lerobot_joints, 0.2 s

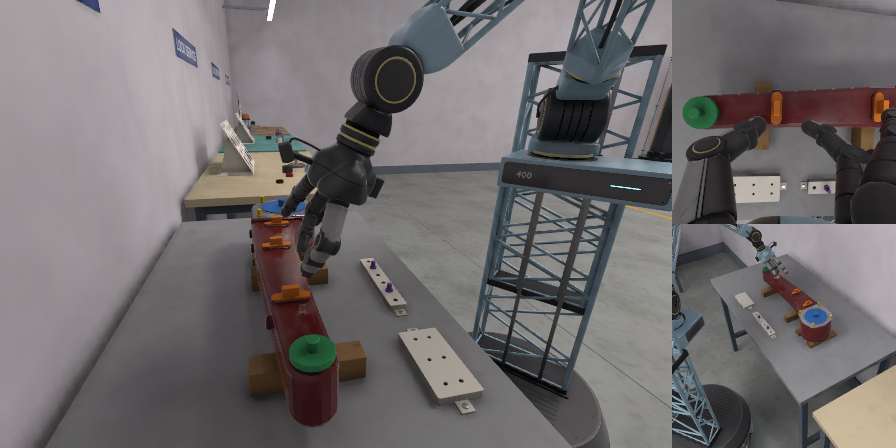R joints -17 45 -42 100 33 27 89, 800 -226 214, 27 -29 -92, -61 -79 7, 47, tips 0 -36 176, 30 123 158, 0 34 178, -30 124 158. Torso joints 572. Camera 1149 125 441, -72 -60 -34, -64 76 1
{"j1.pos": -17.1, "j2.pos": 45.2, "j3.pos": -41.5, "j4.pos": 100.1, "j5.pos": 32.9, "j6.pos": 26.5, "j7.pos": 89.2, "grip.pos": 31, "thumb_x.pos": 0.0, "thumb_y.pos": -35.9, "thumb_z.pos": 176.1, "index_x.pos": 30.3, "index_y.pos": 122.9, "index_z.pos": 158.1, "middle_x.pos": 0.0, "middle_y.pos": 34.4, "middle_z.pos": 178.0, "ring_x.pos": -30.3, "ring_y.pos": 123.6, "ring_z.pos": 157.9, "t1.pos": 571.7}

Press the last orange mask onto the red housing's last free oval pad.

{"j1.pos": -20.5, "j2.pos": 40.4, "j3.pos": -43.5, "j4.pos": 107.2, "j5.pos": 31.7, "j6.pos": 24.5, "j7.pos": 88.9, "grip.pos": 32, "thumb_x.pos": 0.0, "thumb_y.pos": -36.6, "thumb_z.pos": 176.3, "index_x.pos": 30.3, "index_y.pos": 123.7, "index_z.pos": 157.3, "middle_x.pos": 0.0, "middle_y.pos": 34.3, "middle_z.pos": 178.0, "ring_x.pos": -30.3, "ring_y.pos": 124.1, "ring_z.pos": 157.6, "t1.pos": 571.7}
